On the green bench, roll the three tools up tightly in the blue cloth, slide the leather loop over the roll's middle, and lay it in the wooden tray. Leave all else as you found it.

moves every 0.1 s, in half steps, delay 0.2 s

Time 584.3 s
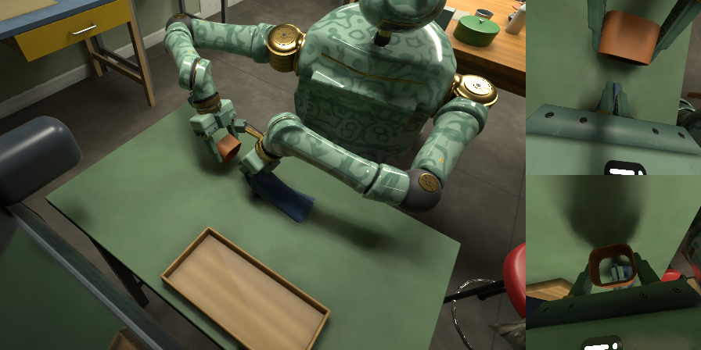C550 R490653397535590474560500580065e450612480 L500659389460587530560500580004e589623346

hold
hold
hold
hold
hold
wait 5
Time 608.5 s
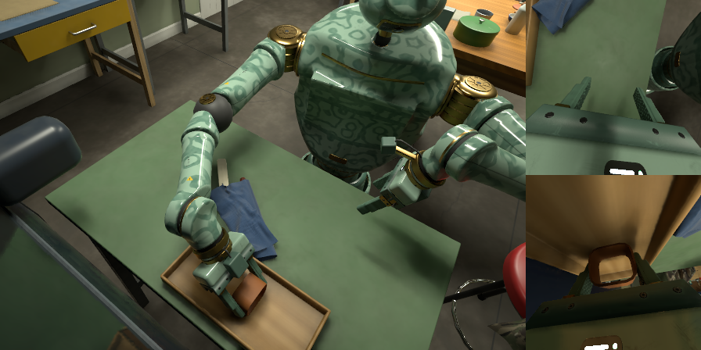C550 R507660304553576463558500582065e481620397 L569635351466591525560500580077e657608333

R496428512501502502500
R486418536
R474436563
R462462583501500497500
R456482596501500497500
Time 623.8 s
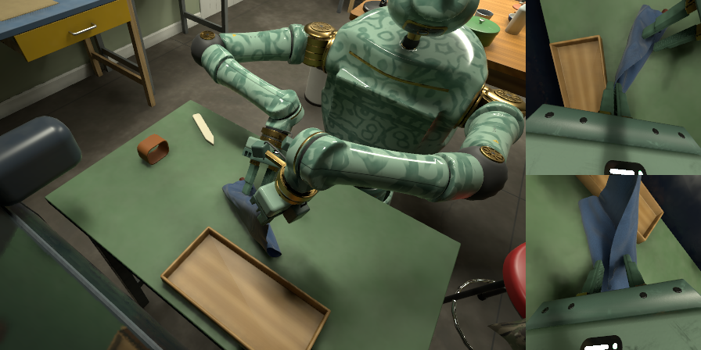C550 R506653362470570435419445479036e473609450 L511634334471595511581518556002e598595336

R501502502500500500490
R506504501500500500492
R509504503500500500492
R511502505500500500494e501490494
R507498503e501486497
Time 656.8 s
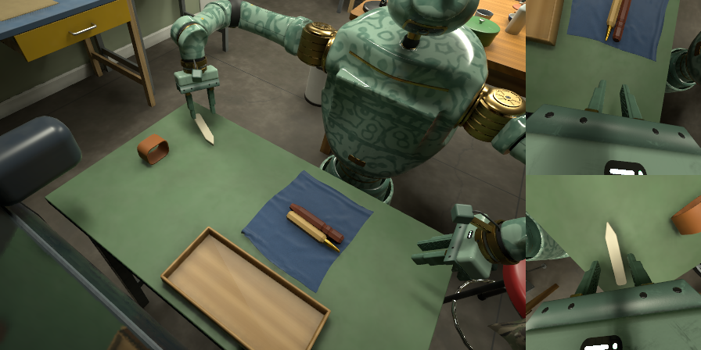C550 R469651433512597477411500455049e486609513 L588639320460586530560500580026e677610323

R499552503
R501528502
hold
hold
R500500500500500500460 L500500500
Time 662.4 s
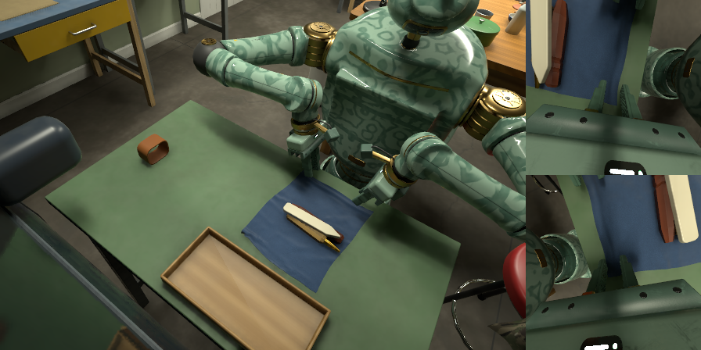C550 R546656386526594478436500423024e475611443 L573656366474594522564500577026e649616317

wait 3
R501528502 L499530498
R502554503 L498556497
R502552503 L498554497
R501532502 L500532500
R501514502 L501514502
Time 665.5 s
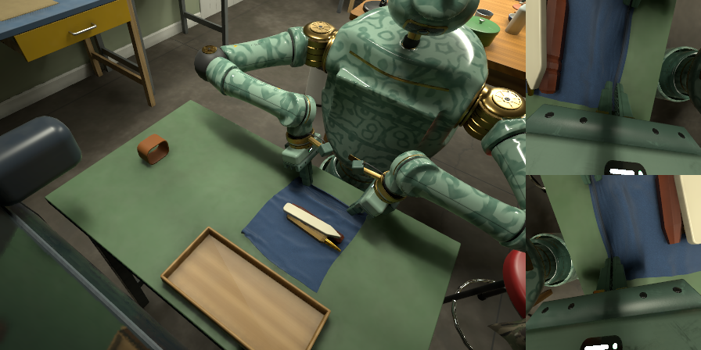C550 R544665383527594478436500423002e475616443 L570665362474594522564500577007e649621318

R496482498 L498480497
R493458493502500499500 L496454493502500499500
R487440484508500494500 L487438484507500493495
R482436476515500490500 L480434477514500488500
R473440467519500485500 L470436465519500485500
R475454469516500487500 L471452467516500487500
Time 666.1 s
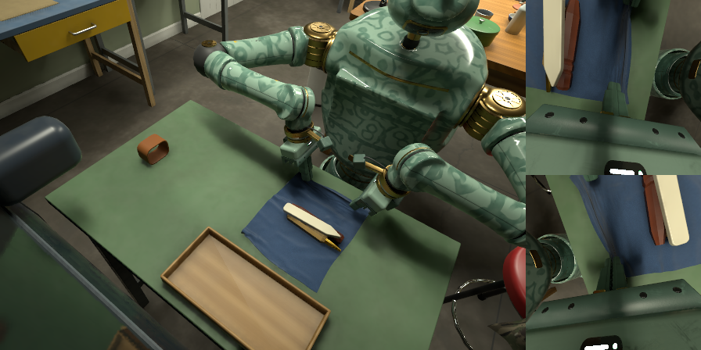C550 R542656381529594482436505423002e475612443 L568656360477594526564495577000e648617317

R486476483507502493500 L485476484507500493500
R498494497 L498494497
R501500502500500500500
hold
hold
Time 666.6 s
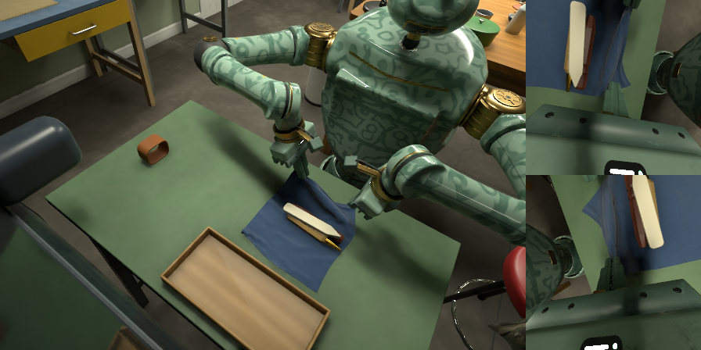C550 R538648376536593490436516424002e476608440 L564647355484593534563483576000e641611317

R501498502
R503504505498500501500 L503500505498500501512
R513518516493500504500 L514504517494500506500
R523532523491500508500 L523508528491500508512
R524536525489500509500 L528512534489500509500
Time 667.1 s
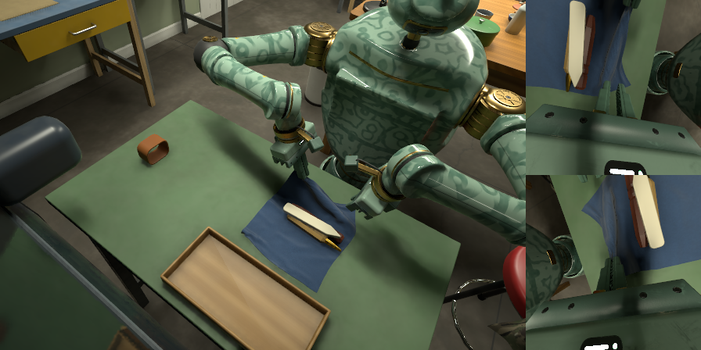C550 R538649377535593489437515424002e476608440 L564648355483593533563485576012e642611317

R519538521490500507500 L525514531489500509500
R514538517492500506500 L521518524491500508500
R511534512494500506500 L516518521493500504500
R508532509494500506500 L515520519495500503500
R507530510495500503500 L513518516495500503500
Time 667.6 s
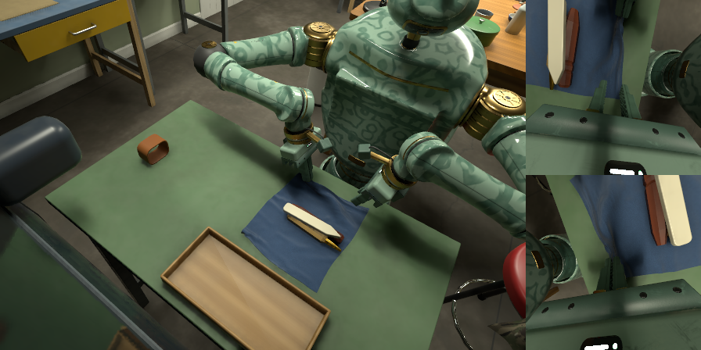C550 R543659382529594481436504423002e476612442 L570652363476594524564497577025e648614317

R504516507497500502500
L502502503
R500500500
hold
L500508500
L499538498
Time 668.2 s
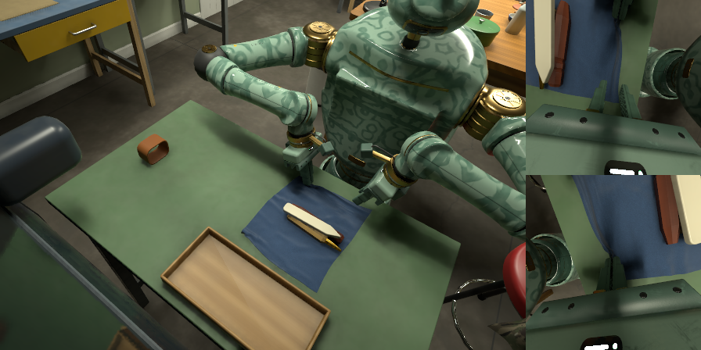C550 R544664383526594478436500423002e476615443 L573655365474594522564500577025e649615317

L498560497
L499552498
L500532500
hold
hold
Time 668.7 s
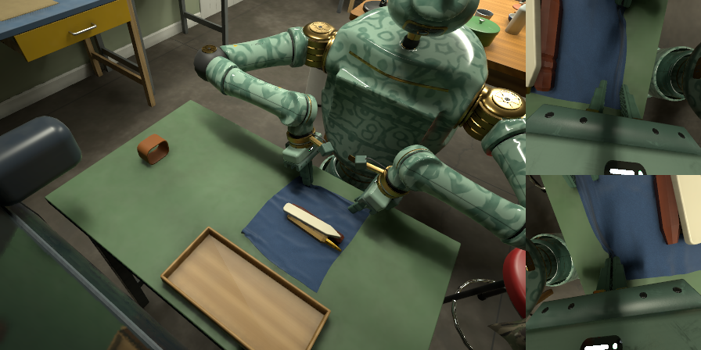C550 R544664383526594478436500423002e476615443 L572664365474594522564500577025e650621318

hold
hold
L499506498
L497504495500500500496
L496504493
L496504493500500500494
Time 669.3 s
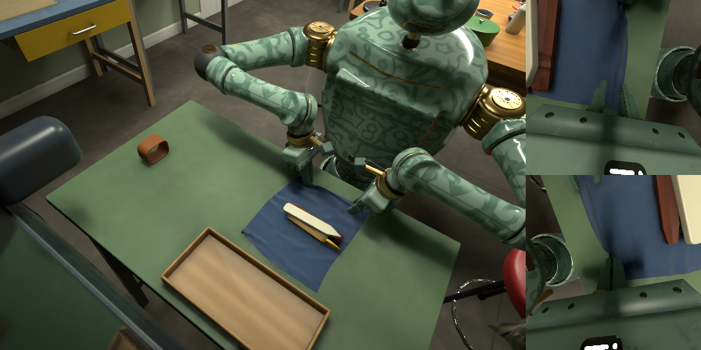C550 R544664383526594478436500423002e476615443 L572665364474594522564500577025e650621318

L496504493
L495504496498500501494
L495504496
L497504495500500500497
L497504495
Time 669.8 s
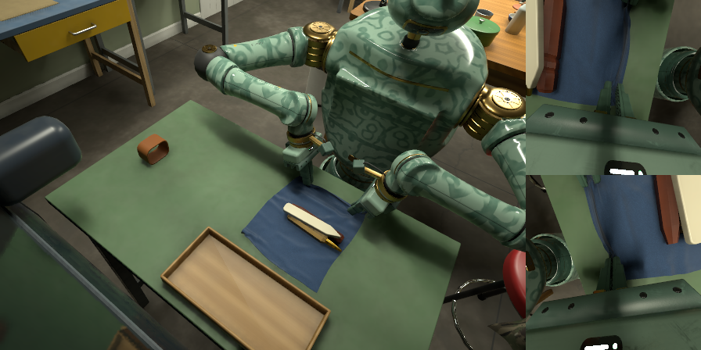C550 R544664383526594478436500423002e476615443 L571665363474594522564500577010e650621318

L498504497500500500495
L496504498
L496504498
hold
hold
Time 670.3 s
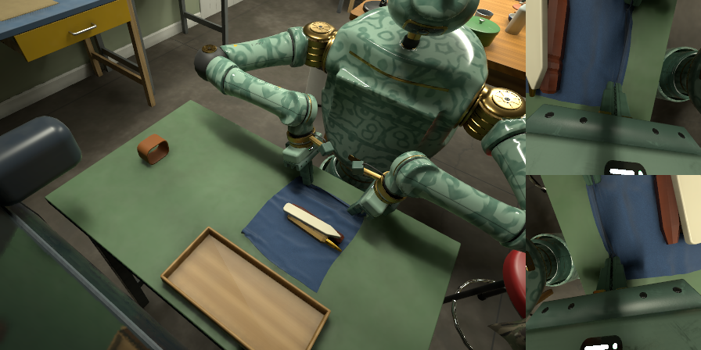C550 R544664383526594478436500423002e476615443 L570665362474594522564500577002e649621318

hold
R495476496502500499500 L498480497
R489452488505500497500 L496456493502500499500
R482440481509500492500 L488440486507500493500
R479442476516500487500 L480436477514500488500
R470444465518500483500 L471438467519500485500
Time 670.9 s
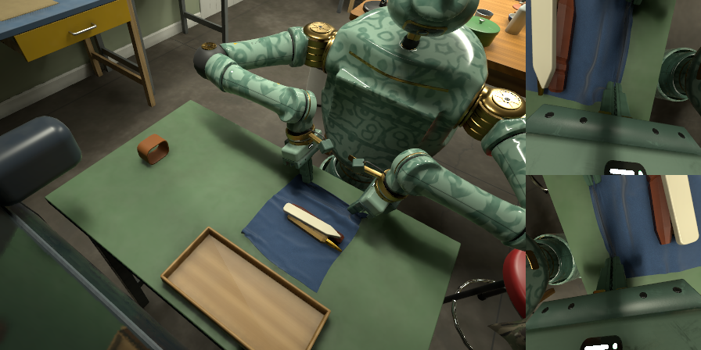C550 R543659382527594480436502423002e475612442 L569661361474594523564499577002e649619318

R465452458518500483500 L465446458519500482500
R461464452519500485500 L461458452519500482500
R457478449521500484500 L457470447521500484500
R455494446521500484500 L455490443521500484500
R455510446522500483500 L452506443521498481500
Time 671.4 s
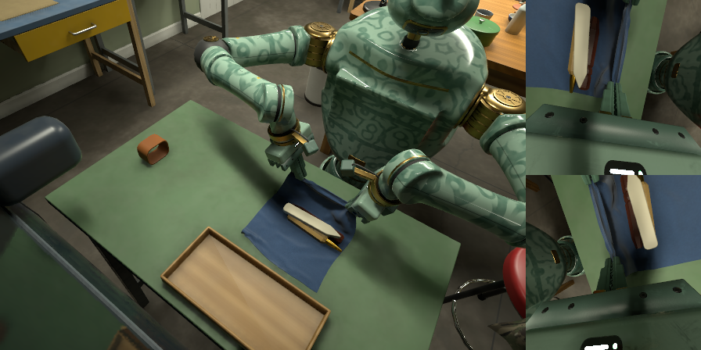C550 R535645372540591495438523425002e477606437 L561646352487592538563478575002e638610317

R459524453522500483500 L456520448523498480500
R465532461524502482500 L463532455523500480500
R473538470522502483500 L474542464523500480500
R481542479519500485500 L482546476519500482500
R491540489511500491500 L491544487509500489500
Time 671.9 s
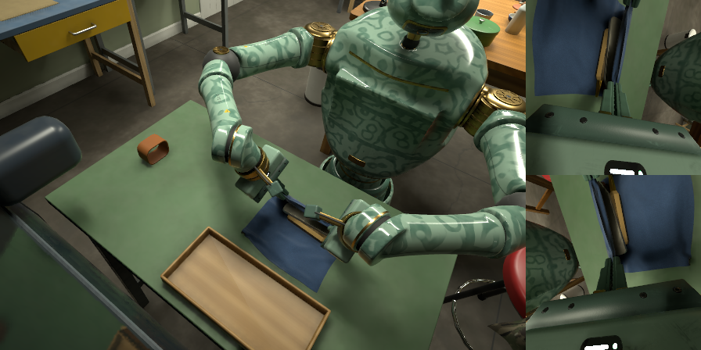C550 R524648359556582514444549433002e485607423 L549648338503582557556452567002e619607322

R496534498503500498514 L497538495502500496514
R500520500 L502522499
hold
hold
L501500502
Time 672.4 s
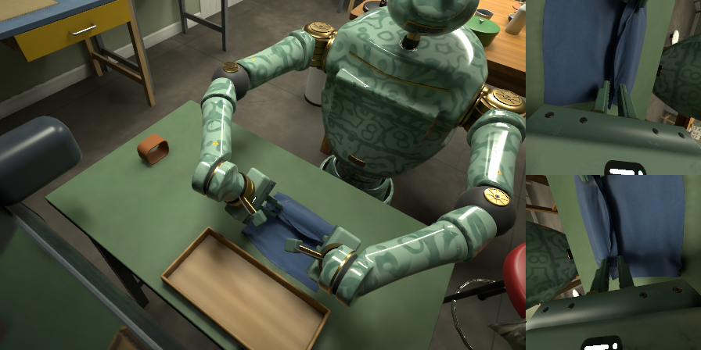C550 R521657356562576521448559438016e490611417 L547658334509576565552441562016e609611327

hold
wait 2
R494490494489500509500 L494490494488500508500
R488482486478500517503 L488482486478500517503
R482480481474500522500 L484480479474500522500
R481488479474500522500 L480486477474500522500
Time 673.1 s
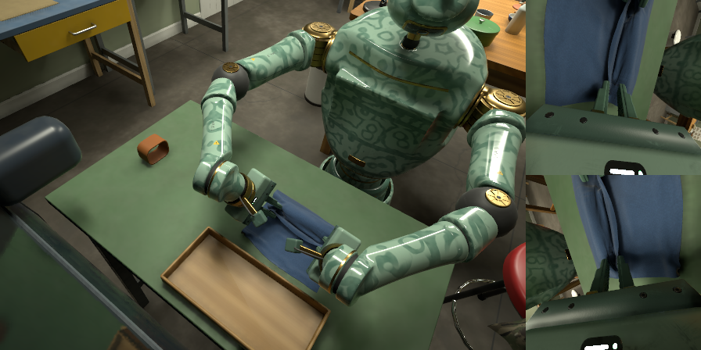C550 R520657355560578519447556436016e490611417 L546658334508578562553444564016e610611326

R478496474474500522500 L478496474474500522500
R477500472473500520504 L476500471474500522504
R476502471474500522500 L476502471474500522500
R476502471474500522500 L476502471474500522500
R476500471474500522500 L476500471474500522500
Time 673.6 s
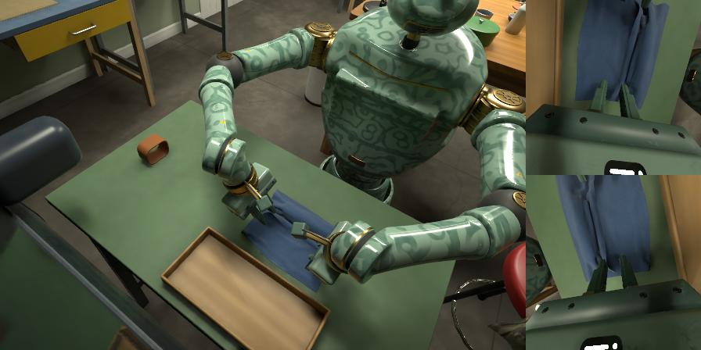C550 R515655349543590498439527426023e486607422 L541655327491590542562472574023e616608323

R478500474476500518500 L477500472476498521500
R487500484484500513500 L485498484484498513500
R497500495493500504503 L494498494494500506503
hold
hold
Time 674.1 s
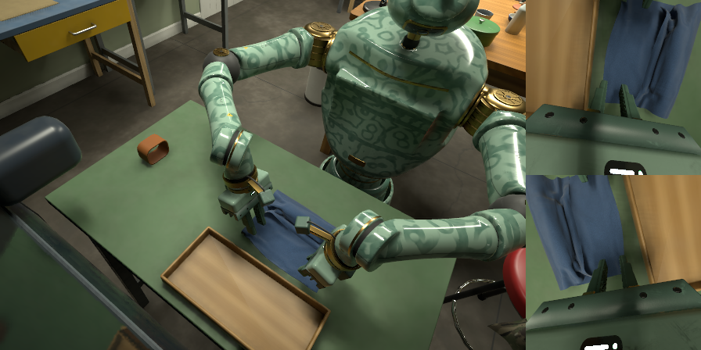C550 R509656342527594479436501423023e484607425 L535656320474594522564499577023e620609322

hold
hold
R500528500 L501528502
R499556498 L501556502
R499556498 L500556500
R500532500 L502532499
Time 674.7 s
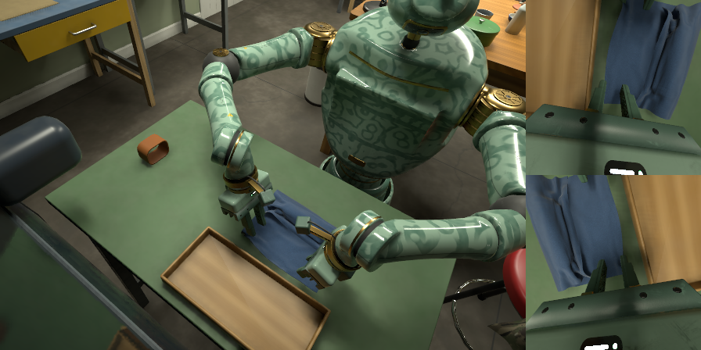C550 R509657342526594478436500423026e484608425 L535658320473594522564500577026e621611321

R502512503 L501512502
R501510502501500502497 L501510502499500498497
R500510500503500501496
hold
R500510500500500500503 L500510500502500499500
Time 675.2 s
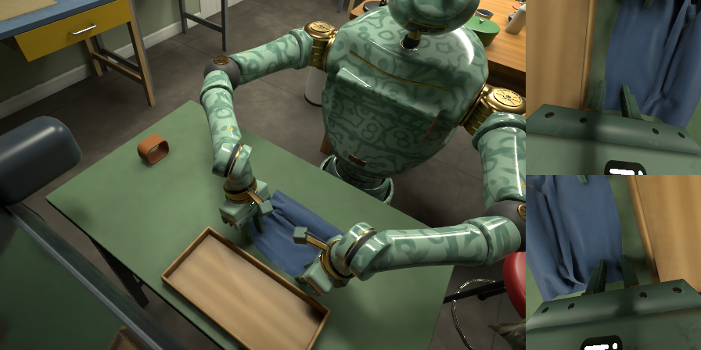C550 R509665341526594478436499423023e484612425 L535665320473594522564501577023e621615322

hold
hold
R502508503 L502506503500500500503
R504506507502500499495 L504504507500500500497
R506504508 L506504508
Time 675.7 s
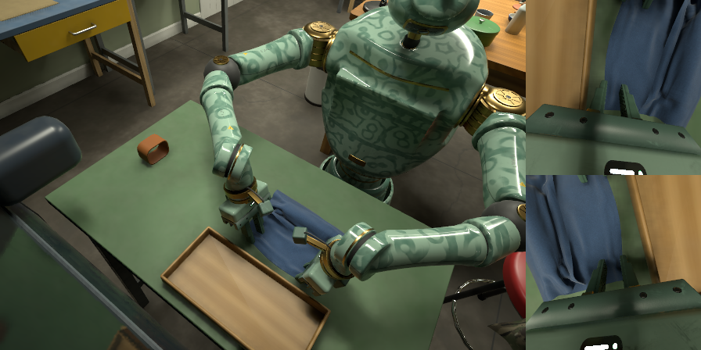C550 R509665341526594477436499423025e484612425 L535665320473594522564500577023e620615322

R506504508501500502493 L504504507502500499493
R504504507 L504504507
R504504507502500499496 L504504507500500500495
R504504507 L504504507
R506504506502500499497 L506504506501500497497
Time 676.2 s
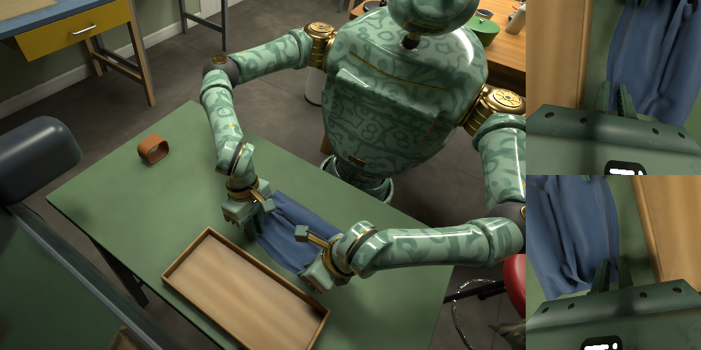C550 R510665343526594478436499423015e483612426 L536665321473594522564500577015e622615321

L506504506
R503504505 L503504505500500500495
R503504505 L503504505500500500500
R503504505
L502504503
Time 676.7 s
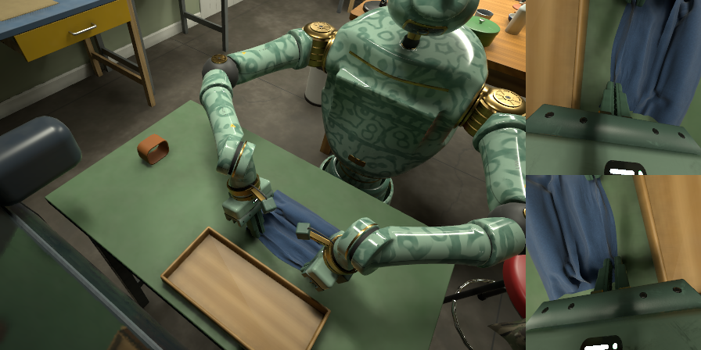C550 R511665344526594478436500423007e483612427 L536665322473594522564501577002e623615321

hold
hold
R506482506500500500500 L506480506
R511460512498500501500 L509456511500500500500
R518440519495500503500 L516436521497500502500
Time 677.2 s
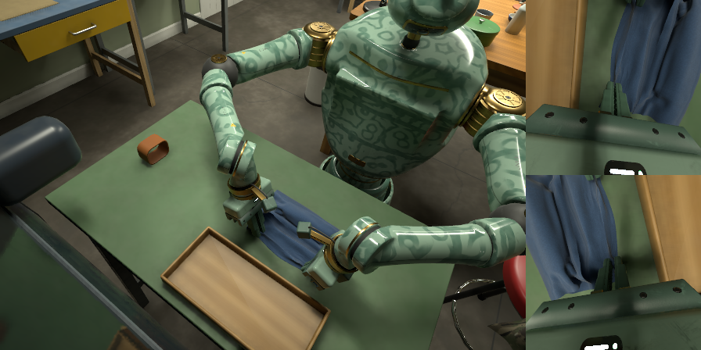C550 R511664344526594478436500423007e483612427 L537665322474594522564500577002e623615321

R523440528496500505500 L524434532494500506500
R532446537494500506500 L535442542493500507500
R536456543492500506500 L542456549493500507500
R543470551492500506500 L546472556492500506500e548500492
R545486554493500507500 L548488562492500506500
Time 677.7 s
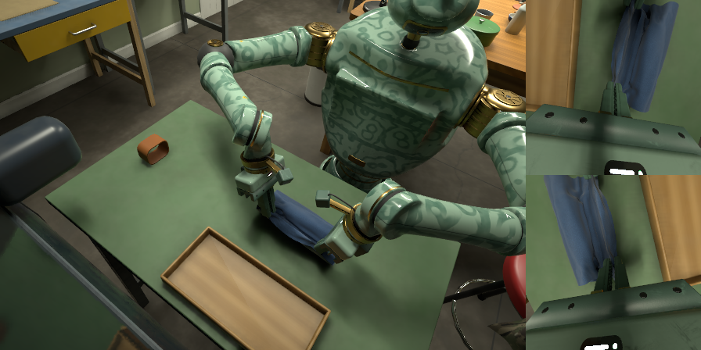C550 R517651351522594474436494424007e480606432 L543650330469594517564507577002e631608319

R546504556493498507500 L547506560493502507500
R544516552490498507500 L546518556491502508500
R541520547492500506500 L540522550493500507500
R535518542493500504500 L534524544493500504500
R527522533 L527526533
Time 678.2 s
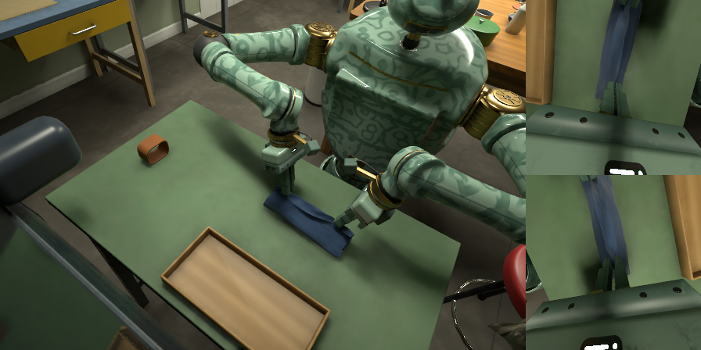C550 R529650365516592465437483424007e476605440 L556650345463592509563518576002e643610317

R521526524499500503500 L521530524
R512528514 L511532512500500500500
R506526506500498500509 L502530503500500500514
R501518502 L500518500500500500500
R500506500500500500500 L500506500
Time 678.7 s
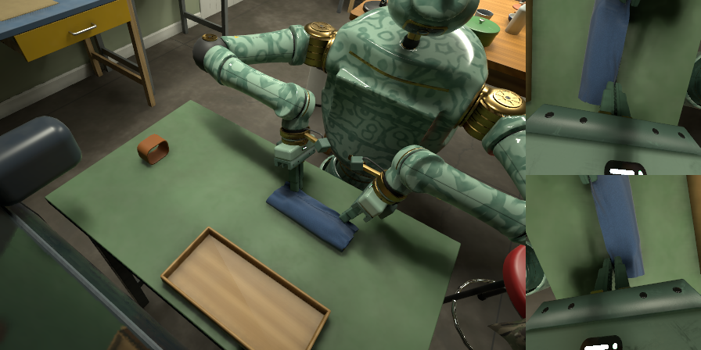C550 R534657371513592463437479425007e475608442 L561658351462592507563520575002e648614317

R500500500
hold
hold
R507480510 L508486509511500491500
R509460518500502500508 L512472521521500484516
R485452524501512494500 L494460530519500490500
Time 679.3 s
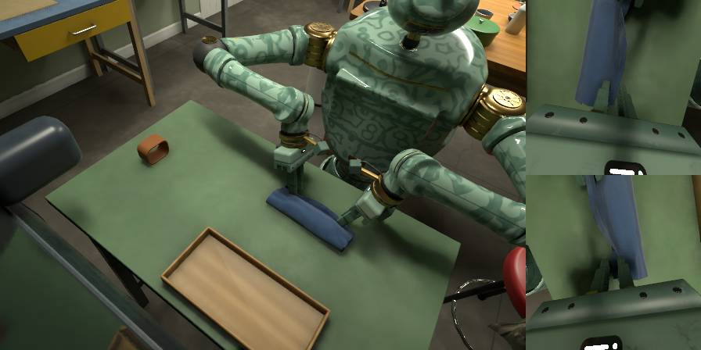C550 R534658371514592463437479425016e475609442 L561659351462592507563521575016e648615317

R453456527504526485508 L469456537513500498538
R428474533509548470500 L442470550511500502500
R418488535512568461508 L426488561511502505526
R412496537516578456500 L418498564512502507500
R413498539518580455508 L419498563513500508525
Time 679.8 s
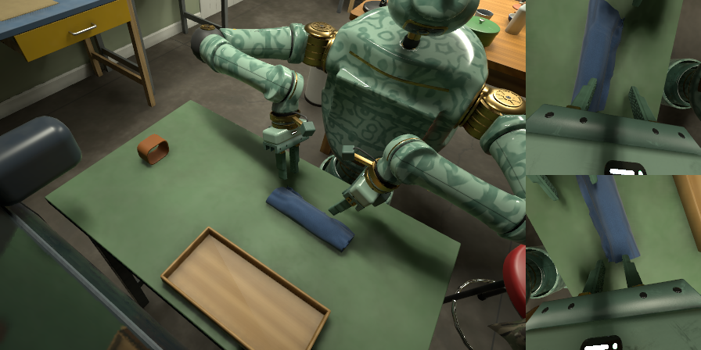C550 R526648378517591463422489438032e472607454 L556651359468592520564505577058e638613318

R413498539519578456500 L419498563513500508500
R413496539522578457508 L424498560513500508500
R413496539523578456500 L453500538
R413496539525576455508 L483500514
R414496538528574455500
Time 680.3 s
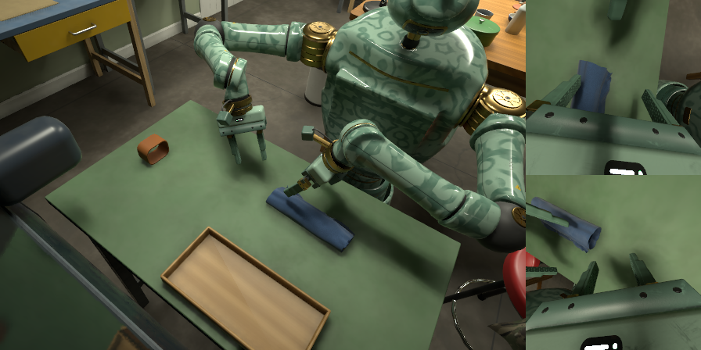C550 R503648388527588462406532508056e472612478 L534650376463588531564500577110e616617323

R413496539528574455508 L502498499501500502500
R413498539531574456500
R413498539533574456508
R414496538535572455500
R414496538537570454508e498492494
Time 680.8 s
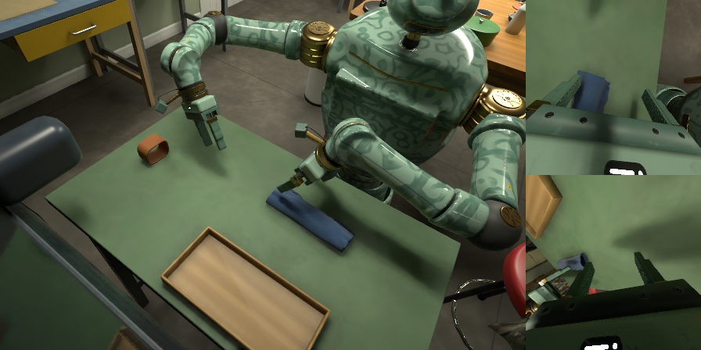C550 R479647398538584461455553572072e474612489 L532650378462587532564500577110e615618324

R413496539538570456500
R413496539541570456508
R414498538542568455500
R419496534542562458500
R451496520527538475500
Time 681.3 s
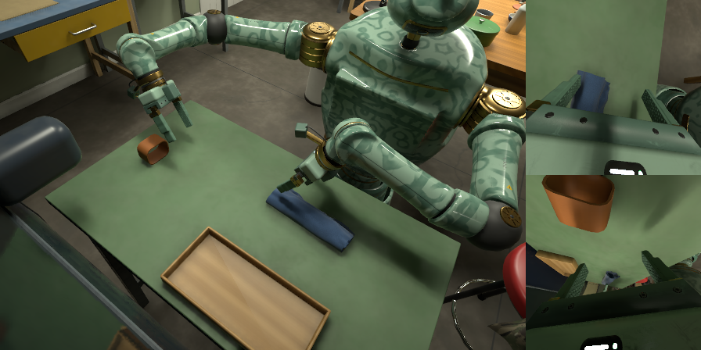C550 R456646408547579461531526591096e473611486 L532650378462587532564500577110e615618324

R486498507510514493500
hold
hold
hold
R500498500 B503500500
